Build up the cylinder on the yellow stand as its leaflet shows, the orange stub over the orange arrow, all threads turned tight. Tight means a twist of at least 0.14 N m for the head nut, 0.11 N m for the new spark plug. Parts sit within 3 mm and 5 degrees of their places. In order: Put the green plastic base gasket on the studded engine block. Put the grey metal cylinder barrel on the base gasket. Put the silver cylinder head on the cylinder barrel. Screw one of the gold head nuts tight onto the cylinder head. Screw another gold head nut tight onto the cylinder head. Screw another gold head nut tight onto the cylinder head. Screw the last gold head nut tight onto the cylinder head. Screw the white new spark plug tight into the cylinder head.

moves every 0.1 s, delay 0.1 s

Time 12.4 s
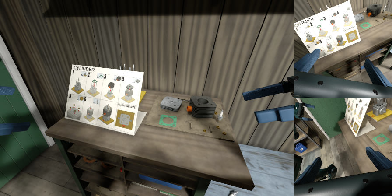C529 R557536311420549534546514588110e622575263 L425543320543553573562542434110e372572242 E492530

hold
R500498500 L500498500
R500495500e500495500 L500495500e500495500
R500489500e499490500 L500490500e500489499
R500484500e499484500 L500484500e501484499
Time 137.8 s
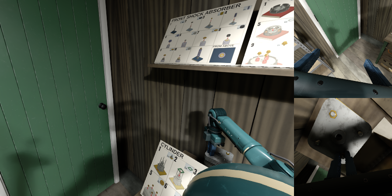C516 R585616390500600500492500400012e591576317 L383548245483553583591542492110e396576151 E450517

R501500500500552500500e502498499
R501500500500553500500
R501500500500553499500
R501500500500541499500
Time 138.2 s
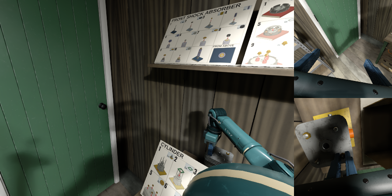C516 R585616390500600500423500436012e591576317 L383548245483553583591542492110e396576151 E450517

R501500500500519500500
R501500500500505500500
hold
hold
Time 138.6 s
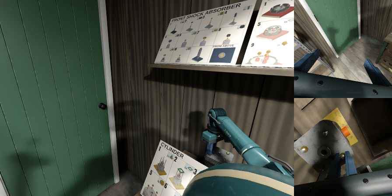C516 R585616390500600500409500460012e590578317 L383548245483553583591542492110e396576151 E450517

R501500500500500500510
R501500500500500500508
R500500500
hold
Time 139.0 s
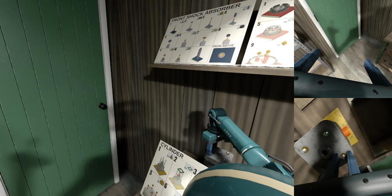C516 R586616390500600500408500460020e590578317 L383548245483553583591542492110e396576151 E450517

R500500500500487500500
R500500500500466500500
R500500500500452500500
R500500500500448500500
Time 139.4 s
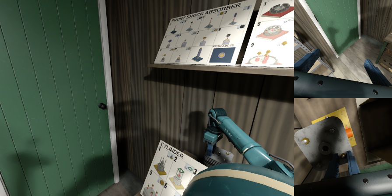C516 R586616390500600500427500432020e591577317 L383548245483553583591542492110e396576151 E450517

R500500500500447500500
R499500500500447500500
R500500500500448500500
R500500500500448500500
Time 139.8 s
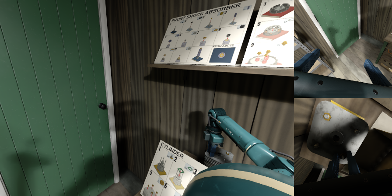C516 R586616390500600500489500401020e593573317 L383548245483553583591542492110e396576151 E450517

R500500500500447500500
R500499500500447500500
R500500500500447501500
R500500500500448500500
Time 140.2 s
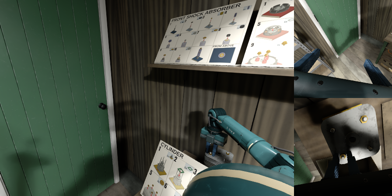C516 R586616390500600500571500430020e594570316 L383548245483553583591542492110e396576151 E450517

R500500500500448500500
R500500500500447500500
R500500500500447500500
R500500500500447500500
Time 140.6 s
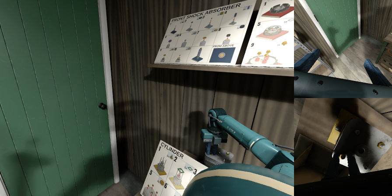C516 R586616390500600500600500492020e595568316 L383548245483553583591542492110e396576151 E450517

R500500500500447500500
R500500500500447500500
R500500500500447500500e500500500
R500500500499447500500
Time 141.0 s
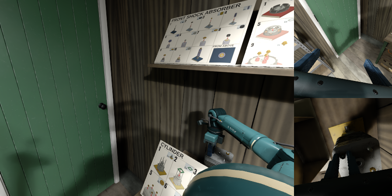C516 R586616390501600501567499574020e596566316 L383548245483553583591542492110e396576151 E450517

R500500500499447500500
R500500500500447500500
R500500500500447500500e499504499
R500500500500448500500
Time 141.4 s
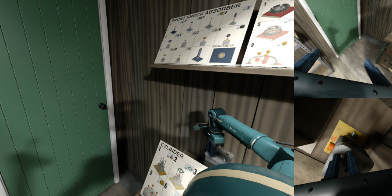C516 R586616390501600500503500600020e596565316 L383548245483553583591542492110e396576151 E450517

R500500500499447500500
R500500500499447500500
R500500500500459501500
R500500500500481500500
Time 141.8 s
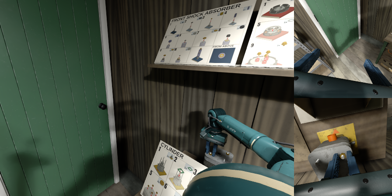C516 R586616390501600500425500566020e596565316 L383548245483553583591542492110e396577151 E450517

R500500500500495500500
hold
R500500500500501500480
hold
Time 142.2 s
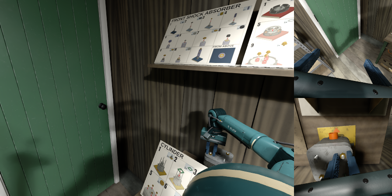C516 R586616390500600500419500558020e596565316 L383548245483553583591542492110e396577151 E450517

R500500500500500500500
hold
R500500500500512500500
R500500500500532500500
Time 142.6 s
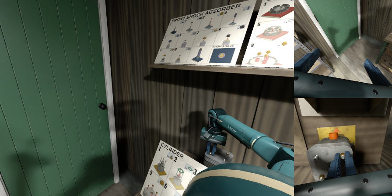C516 R586616390500600500420500560012e596565316 L383548245483553583591542492110e396577151 E450517

R500500500500546500500
R500500500500550500500
R500500500500551500500
R500500500500551500500
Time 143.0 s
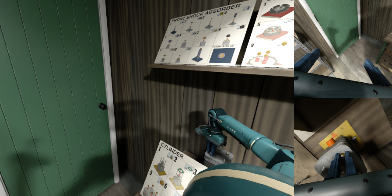C516 R586616390500600500477500597012e596567316 L383548245483553583591542492110e396577151 E450517

R500500500500550500500
R500500500500551500500
R500500500500551499500
R500500500500551499500e496510500
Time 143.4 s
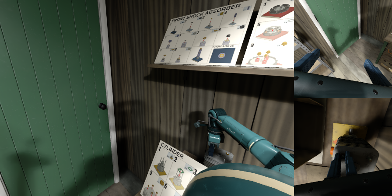C516 R586616390500600500551500586012e595569316 L383548245483553583591542492110e396577151 E450517

R500500500500551500500
R500500500501551500500
R500500501501551500500
R500500501500551500500
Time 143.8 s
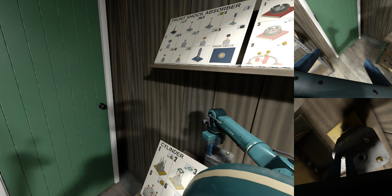C516 R586616390500600500597500525012e593572316 L383548245483553583591542492110e396576151 E450517

R500500501500551500500
R501500501500551500500
R501500501500551500500
R501500501500550499500e499501500
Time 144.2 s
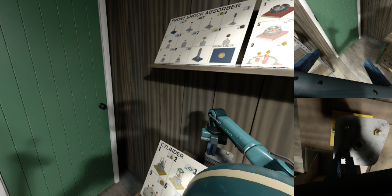C516 R585616390500600500591500458012e592575317 L383548245483553583591542492110e396576151 E450517

R501500501500551499500
R501500501500551499500e500500500
R501500500500539499500e503496499
R501500500500518499500
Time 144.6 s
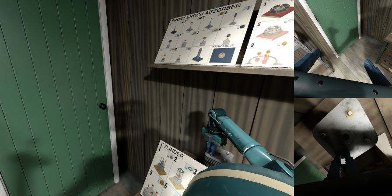C516 R585616390500600500529500404012e591576317 L383548245483553583591542492110e396576151 E450517

R501500500500505500500
hold
hold
R501500500500523500500
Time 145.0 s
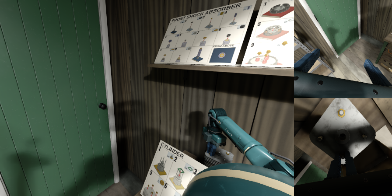C516 R585616390500600500520500402012e592575317 L383548245483553583591542492110e396576151 E450517

R501500500500542500500
R501500500500530499500
R501500500500511499500
hold
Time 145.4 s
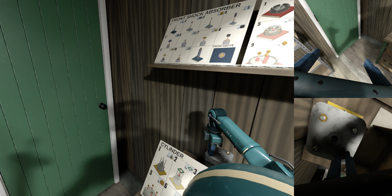C516 R585616390500600500480500402012e591577317 L383548245483553583591542492110e396576151 E450517

hold
R501500500500523500500e503495499
R501500500500542500500
R501500500500531500500
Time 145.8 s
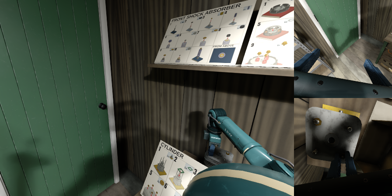C516 R585616390500600500458500409012e591577317 L383548245483553583591542492110e396576151 E450517

R501500500500512500500
hold
hold
R500500500500518500500
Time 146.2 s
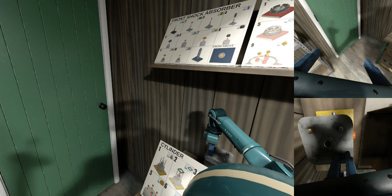C516 R586616390500600500442500418012e591577317 L383548245483553583591542492110e396576151 E450517

R500500500500532500500
R500500501500523500500
hold
hold
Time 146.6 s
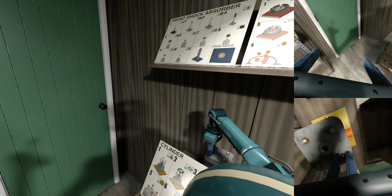C516 R585616390500600500421500439014e590578317 L383548245483553583591542492110e396576151 E450517

hold
R500500501500501500510
R500500501501501500506
R500500500
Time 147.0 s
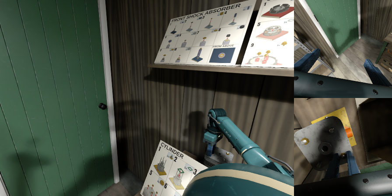C516 R586616391500600500420500440019e590578317 L383548245483553583591542492110e396576151 E450517

hold
R500493500
R500482500
R504478491500498499500
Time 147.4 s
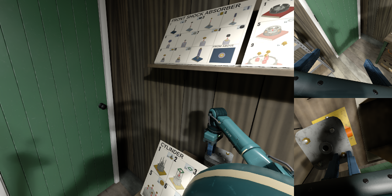C516 R586614390500600501420500440020e590578317 L383548245483553583591542492110e396576151 E450517

R512484476499496499500e515497482
R519494463499495500500e524497466
R523503456500494501500e524502457
R525510454500493501500e518510453
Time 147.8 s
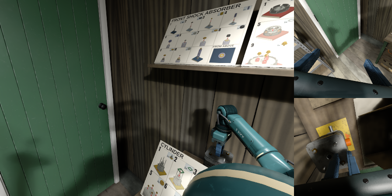C516 R591609379500600501424501435020e595577310 L383548245483553583591542492110e396577151 E450517

R525514454499493500500
R524516454499492500500
R524517453500492500500
R524517454500492500500
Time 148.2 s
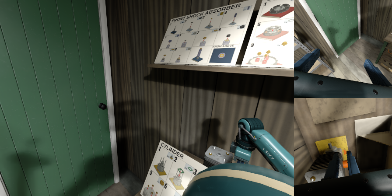C516 R602615358500600501432501427020e601582288 L383548245483553583591542492110e396577151 E450517

R524517454499492500500
R524518455499492500500
R524518455500492500500e492508456
R523518454500491500500e490507458
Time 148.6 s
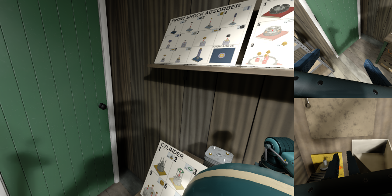C516 R612623337500600500442501419020e601585267 L383548245483553583591542492110e396577151 E450517

R523519455500491500500
R524519455499491500500
R524519455499492500500
R523520455500492500500e483504470
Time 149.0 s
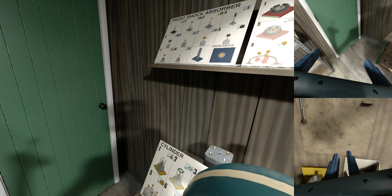C516 R622630317500600500453500412020e596585249 L383548245483553583591542492110e396576151 E450517

R524520455500491500500e478514476
R524520455500491500500e480511479
R523520456500492500500e482509483
R523521455500492499500e485505484
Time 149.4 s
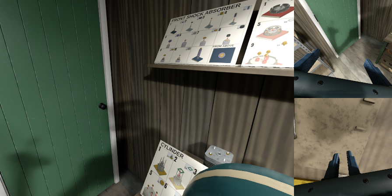C516 R631638299500600500464500407020e588589238 L383548245483553583591542492110e396576151 E450517

R523521456500492499500e487505488
R524520456500492499500e489505492
R523521456500492500500e494501493
R523521456499492500500e498496494
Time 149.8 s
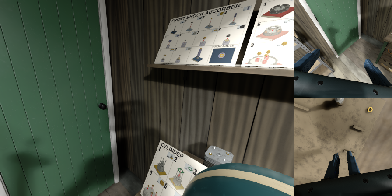C516 R642649276500600501477501403020e582591232 L383548245483553583591542492110e396576151 E450517

R524520455500493499500e501495496
R523519458500494499500
R520518463500495499500
R516515472
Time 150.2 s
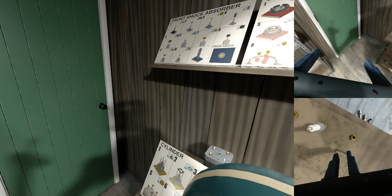C516 R651658257500600500487500401020e582589231 L383548245483553583591542492110e396577151 E450517

R512511479499499500500
R507506488
R503502495
hold
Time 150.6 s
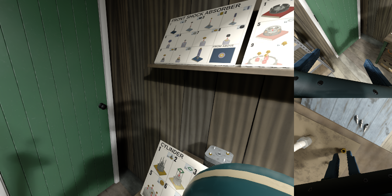C516 R655662249499600500489500401020e585588233 L383548245483553583591542492110e396576151 E450517

hold
hold
R500505499500499500500
R501510499
R501513500500499500500
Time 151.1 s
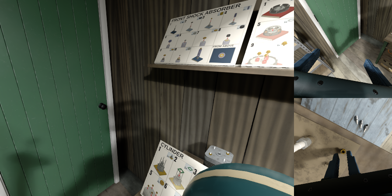C516 R656663248500600500489500401020e585588233 L383548245483553583591542492110e396576151 E450517

R501511501
R500508500
R500505500
hold
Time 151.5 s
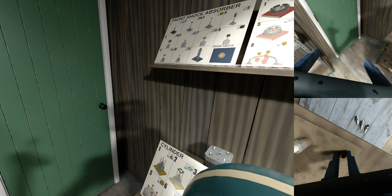C516 R656668248500600500490500400020e586589235 L383548245483553583591542492110e396576151 E450517

hold
R500500500500500500480
hold
hold
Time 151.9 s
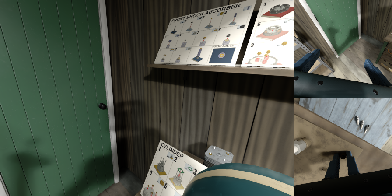C516 R656668248500600500490500400014e586589236 L383548245483553583591542492110e396576151 E450517

hold
hold
hold
R499489501500498500500
R497477505500494500500e495496488
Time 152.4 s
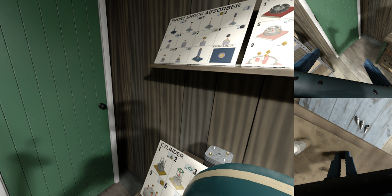C516 R656668249500600500491500400012e586589236 L383548245483553583591542492110e396576151 E450517

R491472516500483500500e492497487
R485471529501473500500e491502491
R482472538500467500500e492508498
R480474542500463501500e496507502
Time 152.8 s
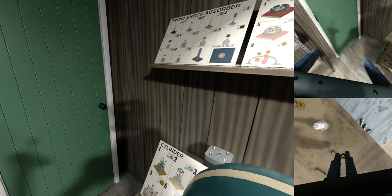C516 R652655258501600500521500402012e583588231 L383548245483553583591542492110e396576151 E450517

R479475544500460501500e502500502
R478476544500459501500e503502506
R478478544500458501500e505502509
R479479545500457501500e511496510
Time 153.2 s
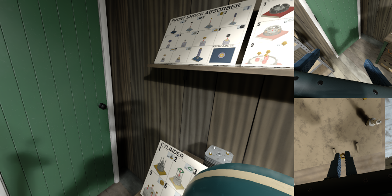C516 R644645275500600500567500426012e582590232 L383548245483553583591542492110e396576151 E450517

R479479545500456500500e515490510
R478480544500456501500e517489512
R478480544500455501500e519488516
R479481544500455501500e519488519
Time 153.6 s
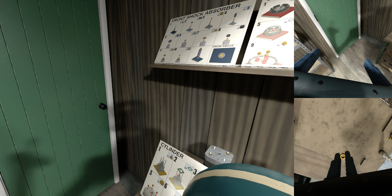C516 R634635297500600499600500493012e588587236 L383548245483553583591542492110e396576151 E450517

R479481544500456500500e516496525
R479482543500456500500e514499529
R479482544500455501500e516493530
R479482544500456501500e518486531
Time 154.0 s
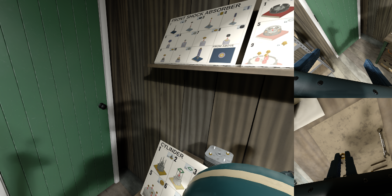C516 R625627317501600499581500558012e596584247 L383548245483553583591542492110e396576151 E450517

R479483544500457501500e516486534
R479483545500456500500e510495540
R479483546501456500500e508496542
R478483546501457500500e508488542
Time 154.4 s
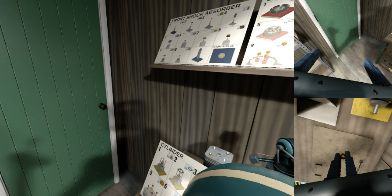C516 R616619337501600499527500596012e603580263 L383548245483553583591542492110e396577151 E450517

R478484546500458500500e507483544
R477485547500460500500e500492547
R477486547500462500500e495494548
R478486547501464500500e494488546
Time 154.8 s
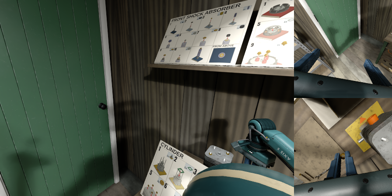C516 R606612358501600500465501594012e605575283 L383548245483553583591542492110e396576151 E450517

R480490542501470500500e493487540
R482494537500476501500e489494537
R487500527500487500500e490498525
R492504518501495500500e493499515
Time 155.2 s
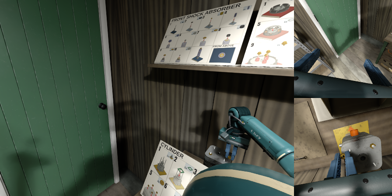C516 R598608376500600500430500571012e602570302 L383548245483553583591542492110e396576151 E450517

R497505508
R499505502
R500504500
R500503500
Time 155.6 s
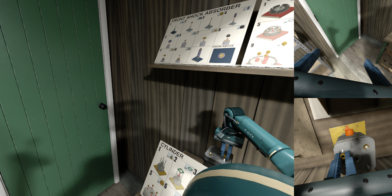C516 R597610379500600500428500570012e600570306 L383548245483553583591542492110e396577151 E450517

hold
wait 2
R500501499
R500503499
R500503499
